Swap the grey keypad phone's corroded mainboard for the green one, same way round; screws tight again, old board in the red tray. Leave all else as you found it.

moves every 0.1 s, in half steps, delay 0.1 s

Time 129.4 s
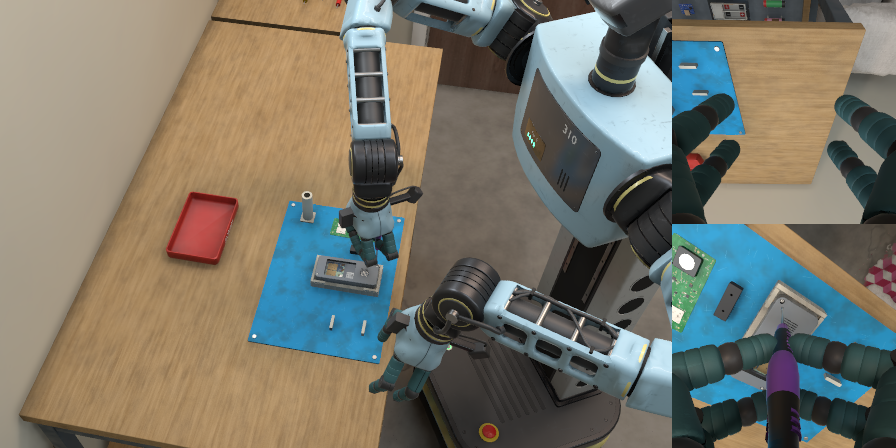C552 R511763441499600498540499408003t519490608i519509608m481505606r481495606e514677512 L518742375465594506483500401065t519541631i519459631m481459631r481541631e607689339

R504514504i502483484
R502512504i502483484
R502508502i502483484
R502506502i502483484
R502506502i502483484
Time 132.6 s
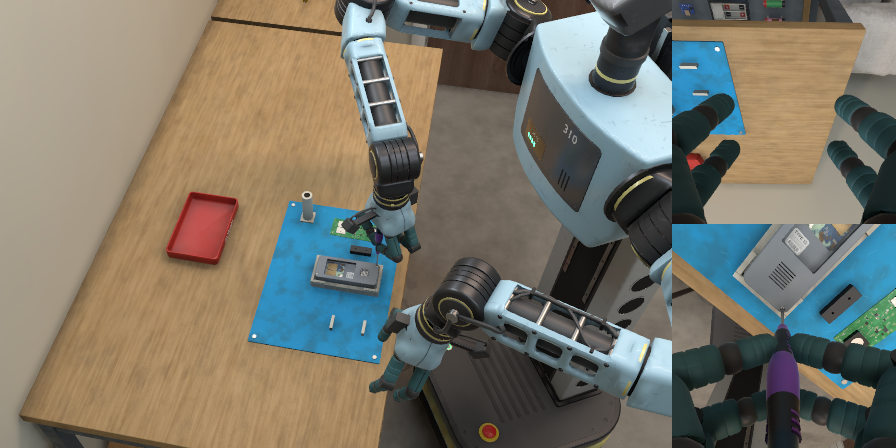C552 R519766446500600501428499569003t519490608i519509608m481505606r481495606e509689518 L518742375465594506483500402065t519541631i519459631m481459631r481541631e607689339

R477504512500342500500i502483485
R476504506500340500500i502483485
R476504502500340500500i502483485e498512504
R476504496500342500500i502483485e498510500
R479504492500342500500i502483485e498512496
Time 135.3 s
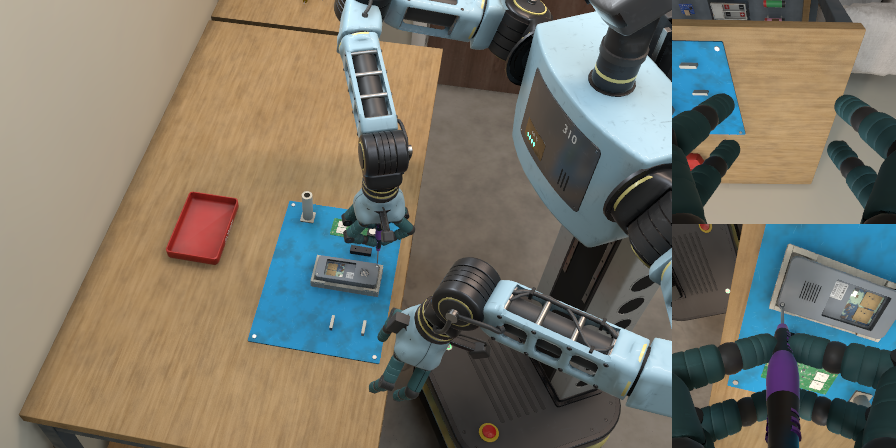C552 R516764447499600501400499507003t519490608i519509608m481505606r481495606e510689520 L518742375465594506483500401065t519541631i519459631m481459631r481541631e607689339

R523496492500654500500i502483484
R519496486500654500500i502483484e504482478
R517498482500654500500i502483484
R510498479500656500500i502483484
R506498477502656500500i502483484
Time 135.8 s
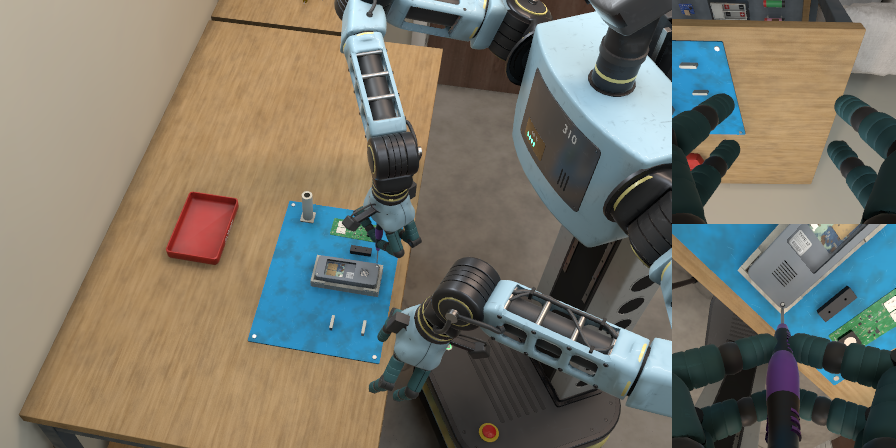C552 R520763445501600501458499591003t519490608i519509608m481505606r481495606e510686517 L518742375465594506483500401065t519541631i519459631m481459631r481541631e607688339

R502498478502656500500i502483484
R496498478500654500500i502483484e508482473
R492498481500654502500i502483484
R486498483500654502500i502483484
R483500487500654500500i502483484
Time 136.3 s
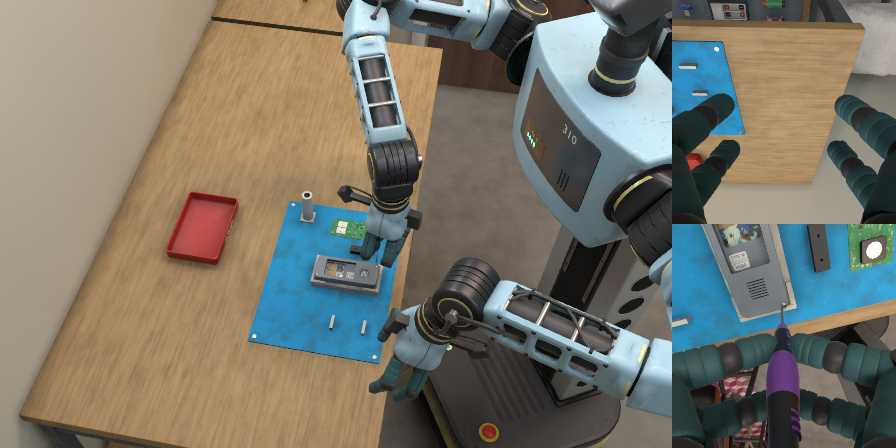C552 R519763440502600500560499580003t519490608i519509608m481505606r481495606e512682512 L518742375465594506483500401065t519541631i519459631m481459631r481541631e607689339

R479500490500654500500i502483484
R478500496500654500500i502483484e509478487
R478498500500654500500i502483484
R476498506500656502500i502483484
R479498510500656500500i502483484
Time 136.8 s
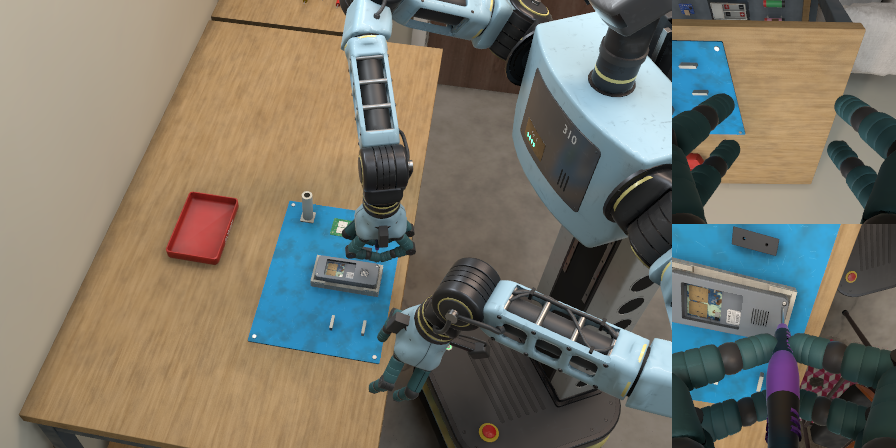C552 R515763438501600499599499485003t519490608i519509608m481505606r481495606e513678510 L518742375465594506483500401065t519541631i519459631m481459631r481541631e607688339

R481498516500654500500i502483484
R483498518500650500500i502483484
R489500517500612500500i502483484
Ri502483484
R499498506500526500500i502483484
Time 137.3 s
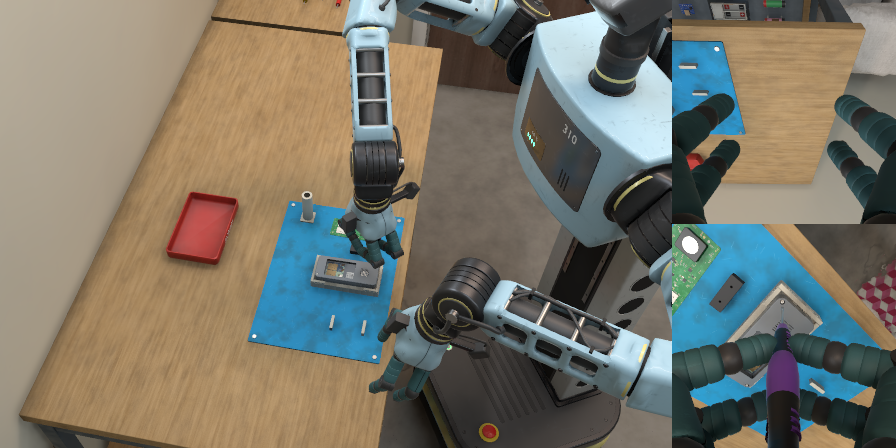C552 R511763440499600498543499410003t519490608i519509608m481505606r481495606e516673510 L518742375465594506483500401065t519541631i519459631m481459631r481541631e607688339

Ri502483484
Ri502483484
R502500502i502483484
Ri502483484
R502502502i502483484
R504508504i502483484
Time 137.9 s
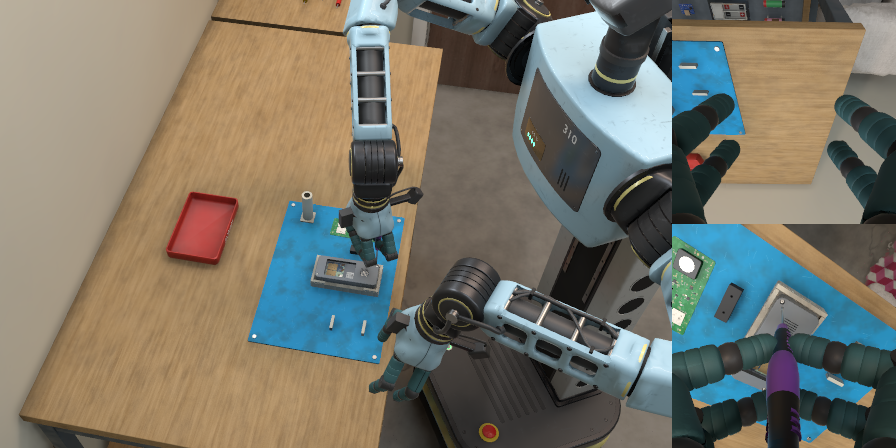C552 R511763441499600499538499407003t519490608i519509608m481505606r481495606e516673510 L518742375465594506483500401065t519541631i519459631m481459631r481541631e607688339

R504512504i502483484
R504512504i502483484
R502510502i502483484
Ri502483484
R500506502i502483484
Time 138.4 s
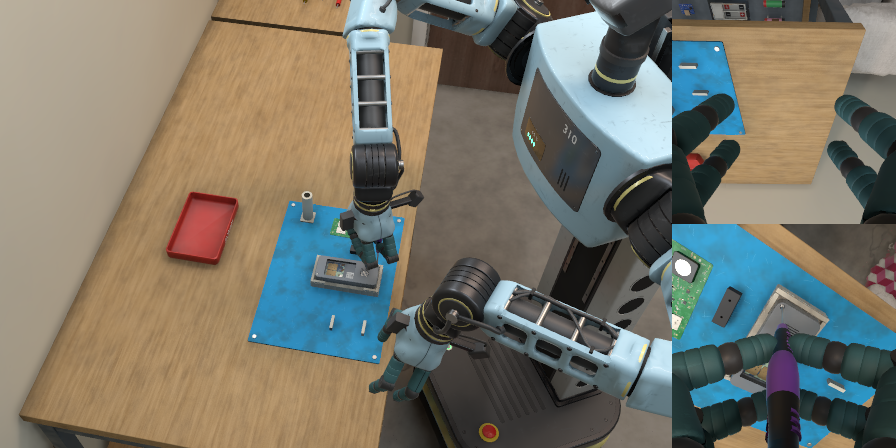C552 R512765441500600499538499407003t519490608i519509608m481505606r481495606e515674509 L518742375465594506483500401065t519541631i519459631m481459631r481541631e607688339

R500508502i502483484
Ri502483484
Ri502483484
R502504502i502483485
Ri502483485
Ri502483485
Ri502483485
Ri502483485
Ri502483485
R502504502500496500500i502483485
R506504497500456500500i502483485
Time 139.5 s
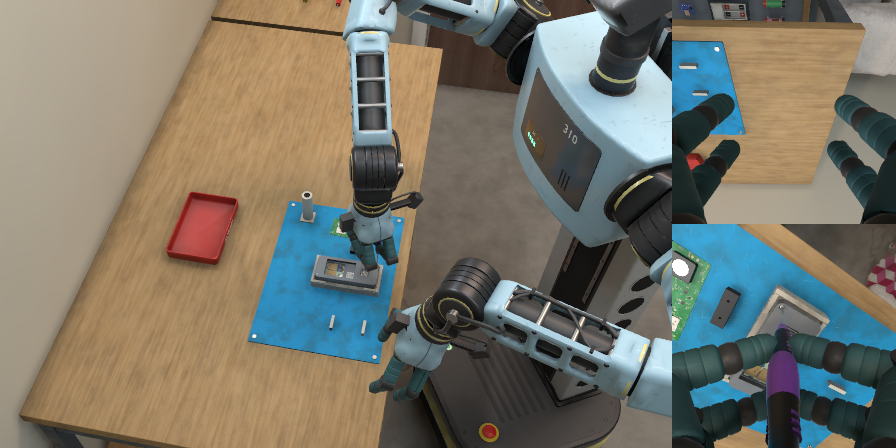C552 R512766441500600499538499407003t519490608i519509608m481505606r481495606e515675509 L518742375465594506483500401065t519541631i519459631m481459631r481541631e607688339

R511504491500410500500i502483485
R517504488500370500500i502483485
R521504488498350500500i502483485e490526497
R524504494498344500500i502483485
R526504498498342500500i502483485
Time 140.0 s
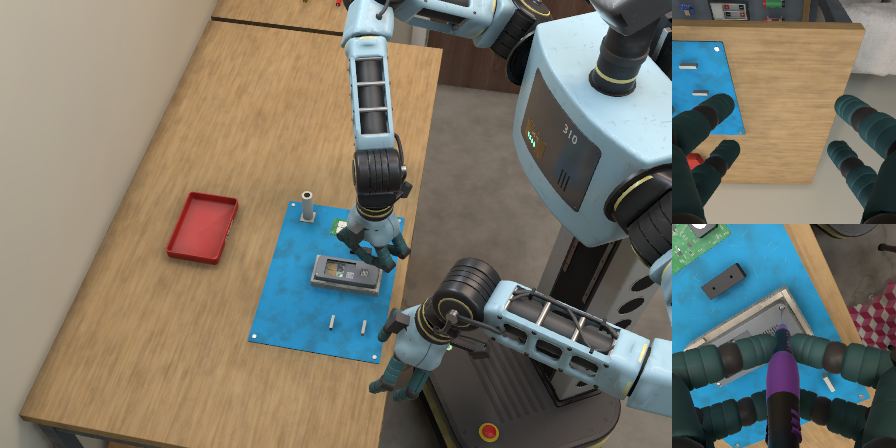C552 R514766438501600499588499453003t519490608i519509608m481505606r481495606e513679508 L518742375465594506483500401065t519541631i519459631m481459631r481541631e607688339

R526504504498342500500i502483485
R525504508498342500500i502483485
R523504512500342500500i502483485
R520504518500340500500i502483485
R518504522500340500500i502483485e493518517
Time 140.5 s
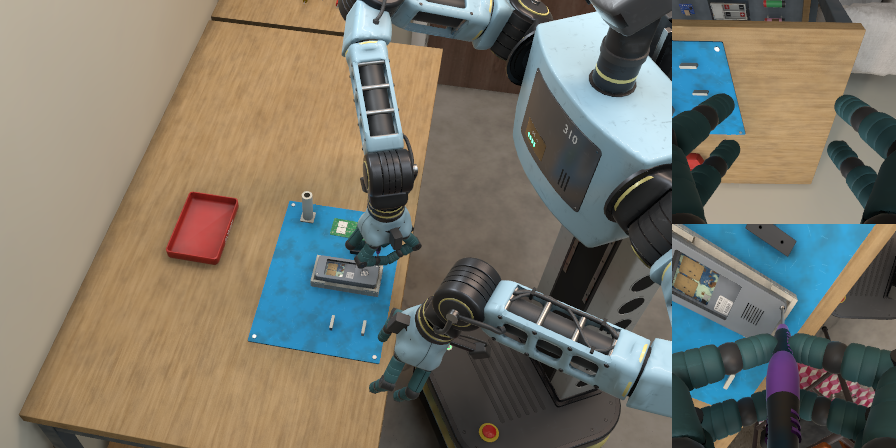C552 R519766439501600500583499556003t519490608i519509608m481505606r481495606e511683510 L518742375465594506483500401065t519541631i519459631m481459631r481541631e607688339

R512504525498342498500i502483485e494516521
R508504527500342498500i502483485
R502504528500342498500i502483485
R496504526500340500500i502483485
R492504525500342498500i502483485
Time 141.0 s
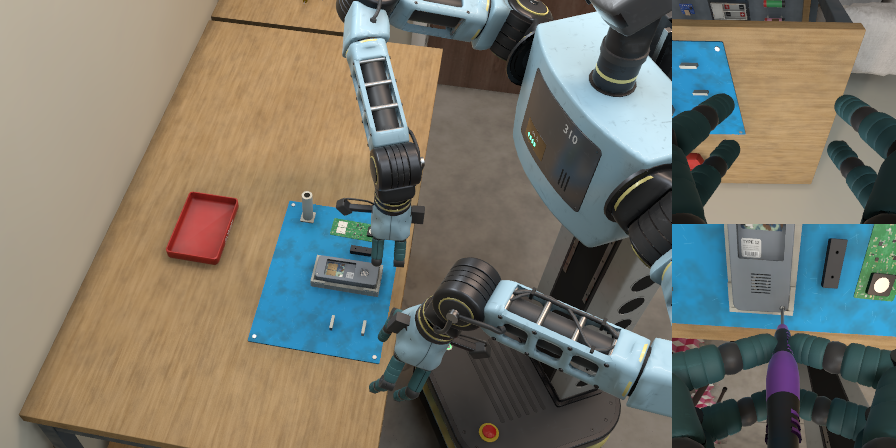C552 R521766443501600501488499599003t519490608i519509608m481505606r481495606e510686515 L518742375465594506483500402065t519541631i519459631m481459631r481541631e607688339

R486504523500342498500i502483485e496516522
R484504520500342498500i502483485e496514522
R479504516500340500500i502483485e497514516
R477504510500340500500i502483485e497514512
R476504504500342500500i502483485
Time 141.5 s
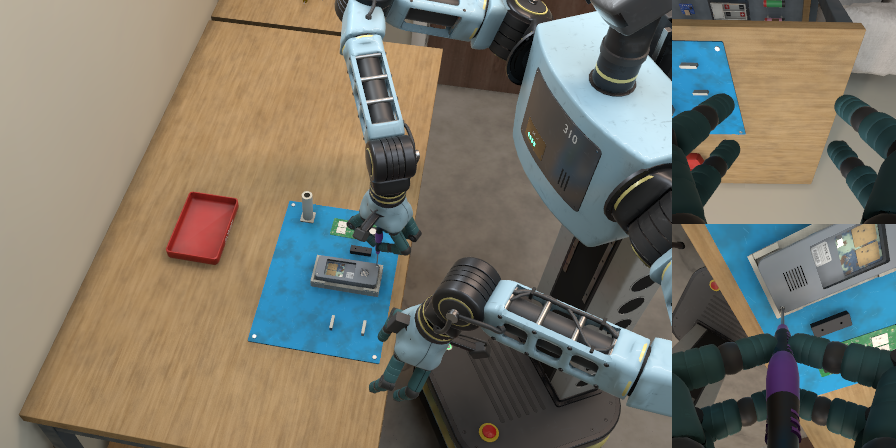C552 R517766447499600501406499535003t519490608i519509608m481505606r481495606e510689519 L518742375465594506483500402065t519541631i519459631m481459631r481541631e607689339

R476504500500342500500i502483485
R477504494500342500500i502483485
R479504490500342500500i502483485
R483504485500342500500i502483485e497514488
R488504483500346500500i502483485
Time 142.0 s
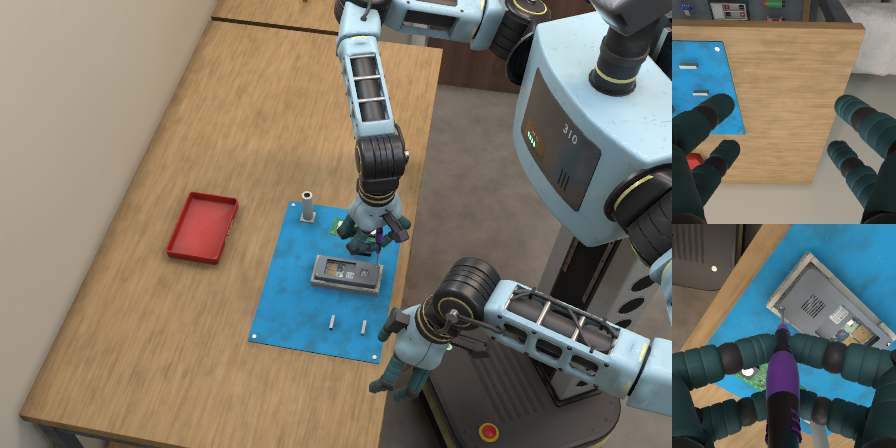C552 R513766446499600500426499433003t519490608i519509608m481505606r481495606e509692520 L518742375465594506483500401065t519541631i519459631m481459631r481541631e607688339

R493504487500384500500i502483485
Ri502483485
Ri502483485
Ri502483485
Ri502483485
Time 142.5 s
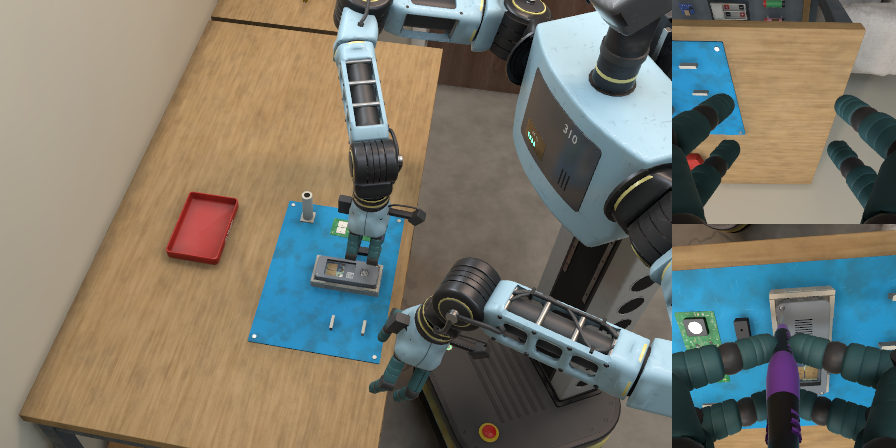C552 R511766444499600499478499403003t519490608i519509608m481505606r481495606e509693519 L518742375465594506483500401065t519541631i519459631m481459631r481541631e607688339

Ri502483485
Ri502483485
Ri502483485
R500500502i502483485
R500494502i502483485
R502490504500504502500i502483485
R503490506500518502500t500511491i502483484
R505490510500546500500i502483484
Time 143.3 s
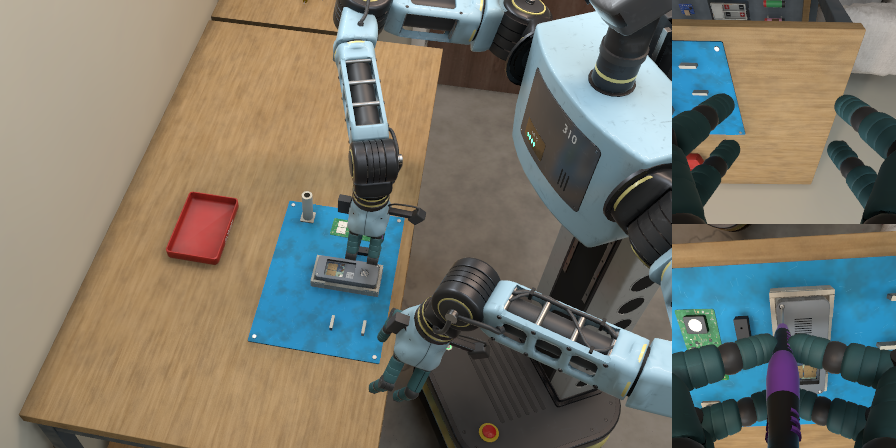C552 R511765444499600499476499403003t519490608i519509608m481505606r481495606e509693519 L518742375465594506483500402065t519541631i519459631m481459631r481541631e607688339

R507494515500586500500i502483484
R512496519500622500500i502483484e503488510
R516496521500642500500i502483484e505482508
R520496516500652500500i502483484e504480504
R523494512500654500500i502483484e504482500
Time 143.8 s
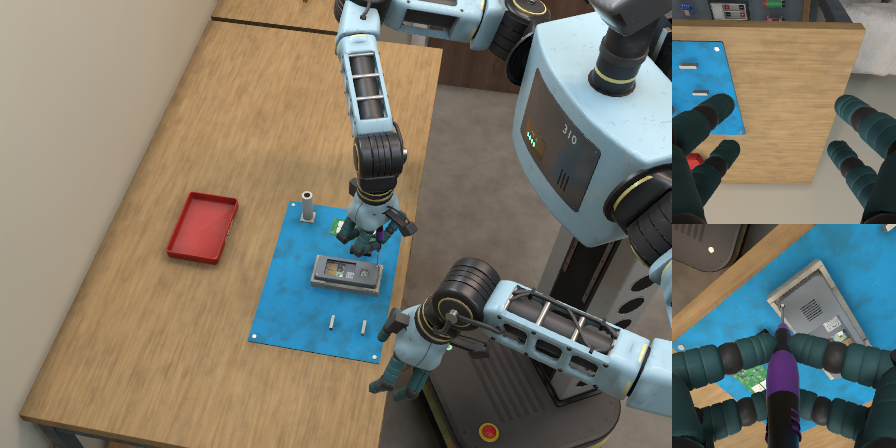C552 R513764447499600500415499448003t519490608i519509608m481505606r481495606e509690521 L518742375465594506483500401065t519541631i519459631m481459631r481541631e607689339

R525496508502654500500i502483484e503482494
R524496502500654500500i502483484
R524496498500654500500i502483484
R524496494500654500500i502483484
R521496488500654500500i502483484e504482480
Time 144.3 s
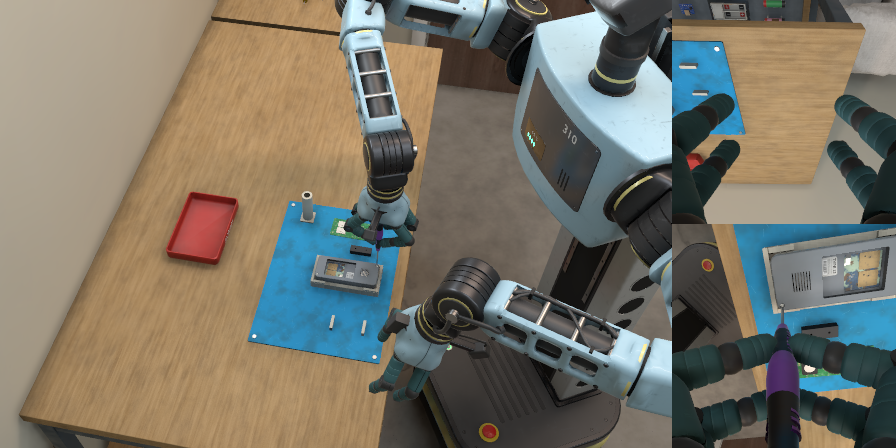C552 R518763447500600501413499550003t519490608i519509608m481505606r481495606e510687519 L518742375465594506483500401065t519541631i519459631m481459631r481541631e607688339

R519496484500654500500i502483484e506480475
R512498481500654500500i502483484e506482473
R508498479500656500500i502483484e506484475
R504500478500656500500i502483484e506484473
R498498478500654500500i502483484e508482473
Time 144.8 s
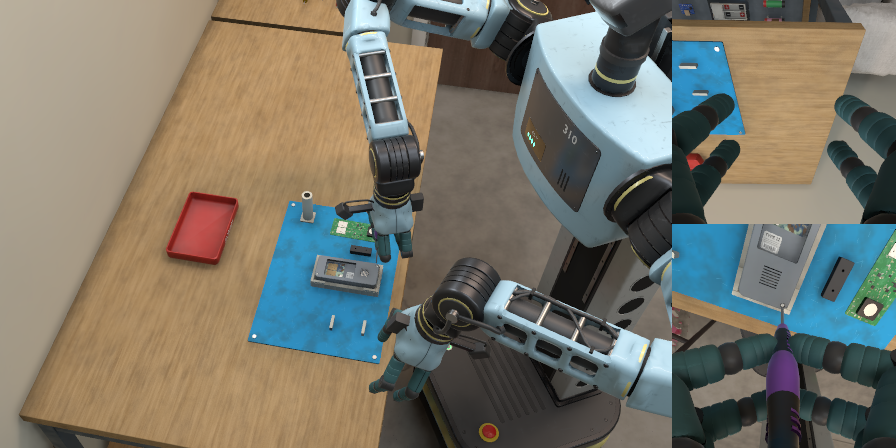C552 R520763443501600501503499600003t519490608i519509608m481505606r481495606e511683514 L518742375465594506483500401065t519541631i519459631m481459631r481541631e607688339

R492498479500654500500i502483484
R488498481500654500500i502483484
R485498485500654500500i502483484
R481498490500654500500i502483484
R479500494500654500500i502483484e513476483
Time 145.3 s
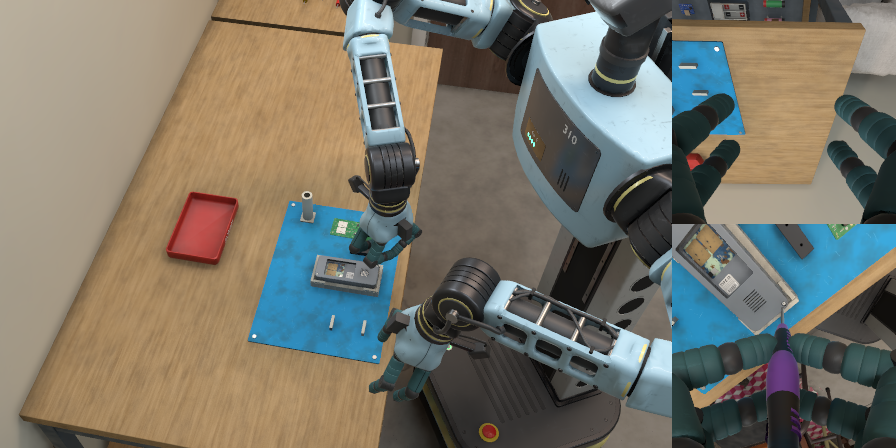C552 R518763439502600499589499545003t519490608i519509608m481505606r481495606e513679510 L518742375465594506483500401065t519541631i519459631m481459631r481541631e607688339

R478500498500654502500i502483484
R476500504502656502500i502483484
R477498508500656500500i502483484
R481498514500654500500i502483484
R483498518500654500500i502483484
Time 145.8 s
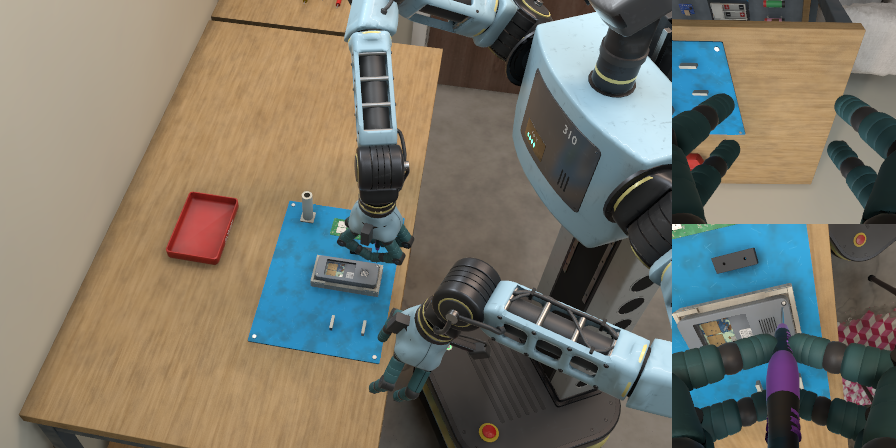C552 R513763439500600499582499443003t519490608i519509608m481505606r481495606e516674508 L518742375465594506483500401065t519541631i519459631m481459631r481541631e607689339

R487498517500632500500i502483484
R493498515500588500500i502483484
Ri502483484
Ri502483484
R500500502500504500500i502483484
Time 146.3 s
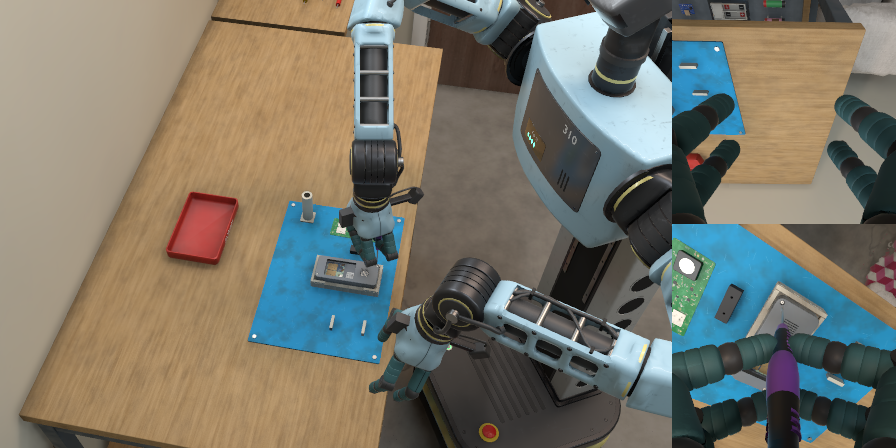C552 R511763441499600499536499407003t519490608i519509608m481505606r481495606e518670508 L518742375465594506483500401065t519541631i519459631m481459631r481541631e607689339

Ri502483484
Ri502483484
Ri502483484
R502504504i502483484
R504508504i502483484
R504512504i502483484
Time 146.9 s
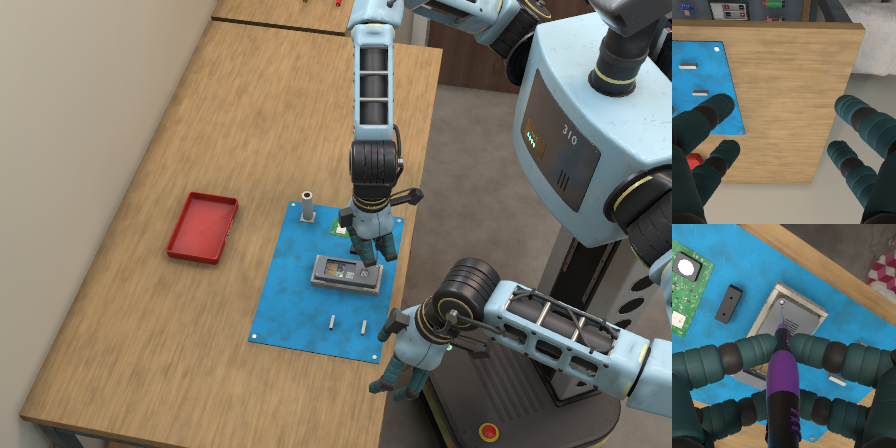C552 R511764441499600499535499406003t519490608i519509608m481505606r481495606e518670508 L518742375465594506483500401065t519541631i519459631m481459631r481541631e607689339

R502510502i502483484
R502508502i502483484
R500506502i502483484
R502506504i502483484
R502508504i502483484
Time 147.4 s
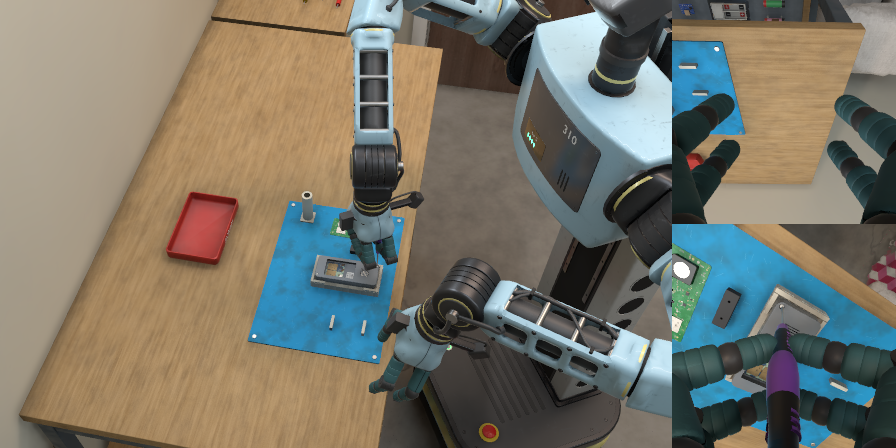C552 R511766441499600499535499406003t519490608i519509608m481505606r481495606e517671507 L518742375465594506483500401065t519541631i519459631m481459631r481541631e607689339

Ri502483484
Rt500511492i502483485
R500504502i502483485
Ri502483485
Ri502483485
Ri502483485
Ri502483485
Ri502483485
R504504500500478500500i502483485
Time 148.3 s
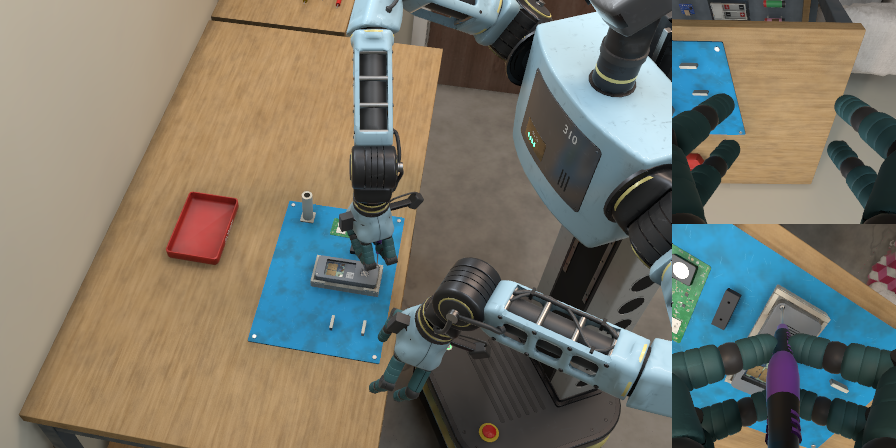C552 R511766441500600499535499406003t519490608i519509608m481505606r481495606e517671507 L518742375465594506483500401065t519541631i519459631m481459631r481541631e607689339

R507504493500434500500i502483485
R513504489500388500500i502483485
R517504486498360500500i502483485
R521504490498346500500i502483485
R524504494498344500500i502483485e486528501
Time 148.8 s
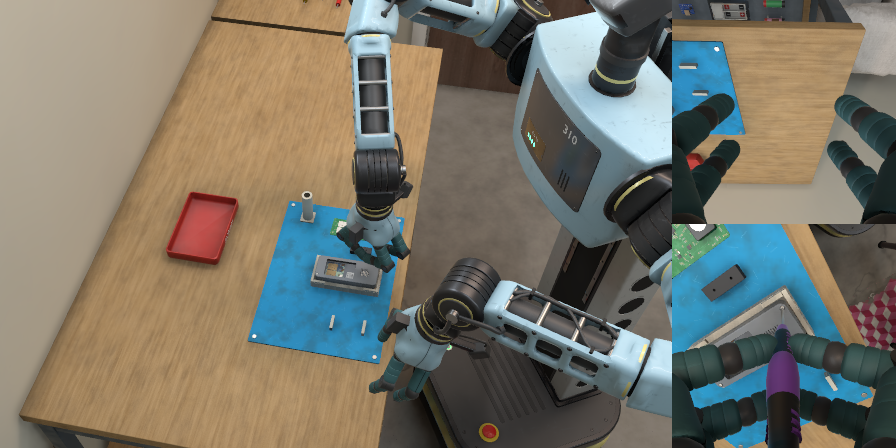C552 R514766438501600499587499450003t519490608i519509608m481505606r481495606e515676507 L518742375465594506483500401065t519541631i519459631m481459631r481541631e607689339

R526504500498342500500i502483485
R526504504498342500500i502483485
R525504510498342500500i502483485
R523504514498342500500i502483485
R520504518498342500500i502483485
